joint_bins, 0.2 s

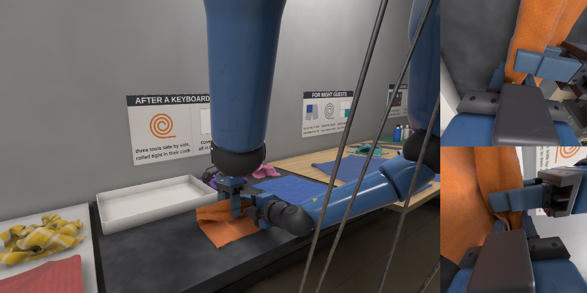R joints -48 -12 74 -101 -48 27, 453 -45 48, 98 0 -18, 18 1 98, 33. L joints -28 18 71 4 -96 -62, 458 0 32, -15 0 -99, -99 1 15, 36. Torso joints 767. Base. Camera -127 381 388, 84 -50 -20, -51 -86 -4

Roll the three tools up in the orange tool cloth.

128 127 130 129 128 126 135 128 128 128 128 128 128 93 128 128 128 128
